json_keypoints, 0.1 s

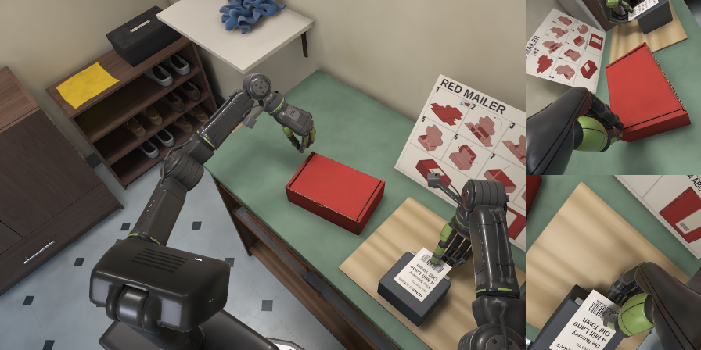R 501 -284 87, -68 17 -71, 70 -16 -70, 20, tips 15 31 124, 21 65 125, 4 65 125, -12 65 122, -27 66 109. L 615 159 138, 0 -1 -100, -19 98 -1, 0, tips 15 -43 124, 22 -52 126, 4 -50 125, -13 -51 121, -28 -53 109. Base. Camera 16 -304 1025, 41 45 -79, 56 -81 -17
{"right": {"points": [582.3, -305.3, 172.7, 487.0, -281.3, 101.1, 514.5, -287.5, 73.3], "thumb": [15.1, 30.6, 123.9], "index": [20.7, 64.9, 125.3], "middle": [4.2, 65.5, 125.2], "ring": [-12.5, 64.6, 121.9], "little": [-27.3, 66.4, 109.2]}, "left": {"points": [614.7, 160.2, 257.6, 613.1, 168.4, 137.5, 616.8, 148.7, 137.8], "thumb": [14.6, -42.9, 124.2], "index": [21.7, -52.4, 126.0], "middle": [4.3, -50.3, 125.3], "ring": [-12.7, -51.2, 121.4], "little": [-27.8, -52.7, 109.2]}, "base": [0.0, 0.0, 0.000]}

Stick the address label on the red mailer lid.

{"right": {"points": [582.6, -305.5, 172.4, 489.0, -281.9, 99.1, 512.7, -287.2, 75.1], "thumb": [15.1, 32.6, 123.9], "index": [20.7, 60.9, 125.3], "middle": [4.2, 61.5, 125.2], "ring": [-12.5, 61.6, 121.9], "little": [-27.3, 63.4, 109.3]}, "left": {"points": [614.9, 160.2, 257.6, 613.3, 168.4, 137.5, 617.0, 148.7, 137.8], "thumb": [14.6, -45.7, 123.3], "index": [20.9, -49.4, 124.9], "middle": [4.6, -49.9, 124.5], "ring": [-12.7, -51.6, 121.4], "little": [-27.8, -53.1, 109.2]}}
